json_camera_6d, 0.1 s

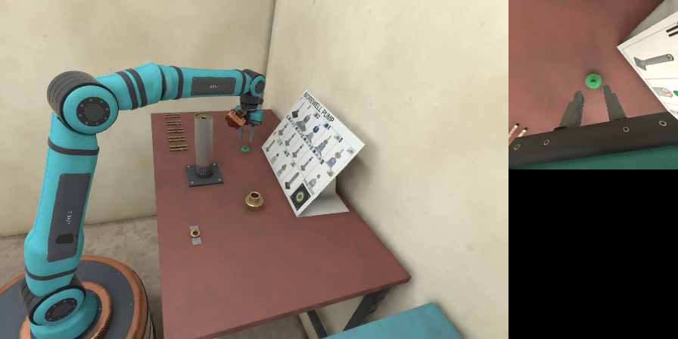R -33 -131 1130, -10 81 58, 95 25 -18, 34. Camera 624, 11 -81 -58
{"arm": {"position": [-0.033, -0.131, 1.130], "rotation": [0.287, -0.535, 0.795, 0.953, 0.248, -0.177], "gripper": 0.034}}

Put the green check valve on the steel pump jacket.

{"arm": {"position": [-0.036, -0.113, 1.144], "rotation": [0.287, -0.534, 0.795, 0.952, 0.248, -0.177], "gripper": 0.034}}
